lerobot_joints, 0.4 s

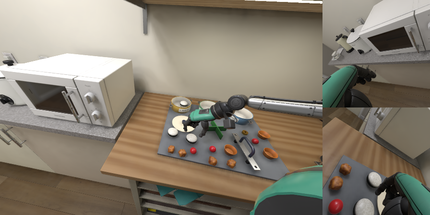R joints 36 103 -41 123 109 -37 -28, 415 -319 71, 1 0 -100, 73 68 1, 35, tips 15 12 125, 15 81 125, 6 44 74, -9 40 66, -22 39 59. L joints 100 84 -53 124 84 -97 46, 418 332 313, 0 0 -100, -98 -17 0, 96, tips 15 12 123, 21 -106 124, 4 -106 125, -13 -107 122, -28 -104 102. Torso joints 225. Base. Camera 149 -33 460, 74 -32 -59, -36 -93 5
{"right_j1.pos": 35.6, "right_j2.pos": 102.8, "right_j3.pos": -41.2, "right_j4.pos": 123.2, "right_j5.pos": 109.3, "right_j6.pos": -37.4, "right_j7.pos": -27.9, "right_grip.pos": 36, "right_thumb_x.pos": 14.6, "right_thumb_y.pos": 12.3, "right_thumb_z.pos": 124.5, "right_index_x.pos": 15.0, "right_index_y.pos": 80.8, "right_index_z.pos": 125.3, "right_middle_x.pos": 6.2, "right_middle_y.pos": 43.8, "right_middle_z.pos": 74.1, "right_ring_x.pos": -9.5, "right_ring_y.pos": 40.1, "right_ring_z.pos": 66.1, "right_little_x.pos": -21.7, "right_little_y.pos": 39.3, "right_little_z.pos": 59.1, "left_j1.pos": 99.7, "left_j2.pos": 84.4, "left_j3.pos": -52.8, "left_j4.pos": 124.3, "left_j5.pos": 83.6, "left_j6.pos": -97.3, "left_j7.pos": 46.3, "left_grip.pos": 100, "left_thumb_x.pos": 15.1, "left_thumb_y.pos": 12.0, "left_thumb_z.pos": 123.1, "left_index_x.pos": 21.1, "left_index_y.pos": -105.7, "left_index_z.pos": 124.2, "left_middle_x.pos": 4.0, "left_middle_y.pos": -106.2, "left_middle_z.pos": 125.3, "left_ring_x.pos": -12.5, "left_ring_y.pos": -106.9, "left_ring_z.pos": 121.6, "left_little_x.pos": -28.1, "left_little_y.pos": -104.5, "left_little_z.pos": 102.2, "t1.pos": 224.6, "forward.pos": 0.0, "left.pos": 0.0, "turn_left.pos": 0.0}

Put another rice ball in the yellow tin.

{"right_j1.pos": 35.2, "right_j2.pos": 102.5, "right_j3.pos": -41.8, "right_j4.pos": 123.1, "right_j5.pos": 109.2, "right_j6.pos": -36.7, "right_j7.pos": -28.3, "right_grip.pos": 37, "right_thumb_x.pos": 14.6, "right_thumb_y.pos": 12.6, "right_thumb_z.pos": 124.5, "right_index_x.pos": 15.0, "right_index_y.pos": 81.0, "right_index_z.pos": 125.3, "right_middle_x.pos": 6.2, "right_middle_y.pos": 43.8, "right_middle_z.pos": 74.2, "right_ring_x.pos": -9.5, "right_ring_y.pos": 40.1, "right_ring_z.pos": 66.2, "right_little_x.pos": -21.6, "right_little_y.pos": 39.3, "right_little_z.pos": 59.1, "left_j1.pos": 99.7, "left_j2.pos": 84.3, "left_j3.pos": -52.8, "left_j4.pos": 124.3, "left_j5.pos": 83.6, "left_j6.pos": -97.3, "left_j7.pos": 46.3, "left_grip.pos": 100, "left_thumb_x.pos": 15.1, "left_thumb_y.pos": 12.0, "left_thumb_z.pos": 123.1, "left_index_x.pos": 21.1, "left_index_y.pos": -105.7, "left_index_z.pos": 124.2, "left_middle_x.pos": 4.0, "left_middle_y.pos": -106.2, "left_middle_z.pos": 125.3, "left_ring_x.pos": -12.5, "left_ring_y.pos": -106.9, "left_ring_z.pos": 121.6, "left_little_x.pos": -28.1, "left_little_y.pos": -104.5, "left_little_z.pos": 102.2, "t1.pos": 224.6, "forward.pos": 0.0, "left.pos": -0.1, "turn_left.pos": 0.0}
